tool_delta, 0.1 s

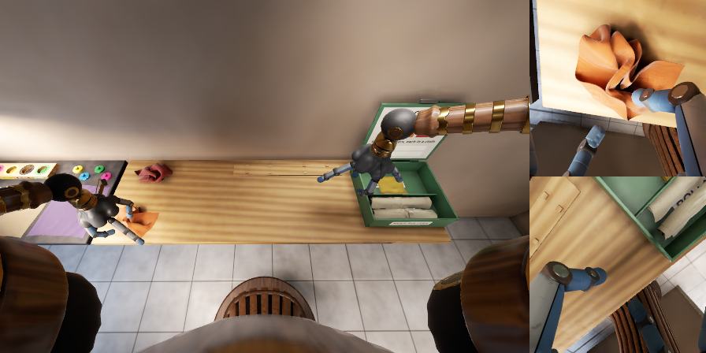R 353 651 411, 0 100 0, 0 0 -100, 50, tips 0 -34 179, 146 0 157, 0 35 179, -146 0 157. L -587 794 303, 0 100 0, 56 0 83, 60, tips 0 40 179, 146 0 157, 0 -40 178, -146 0 158. Base. Head 0 56. Camera 871, 0 83 56, 100 0 0

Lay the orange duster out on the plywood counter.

R474503500500500500499t500500500i499500501m500500500r499500500 L500500510500500500500t500500500i499500501m500501500r500500500 B500500500
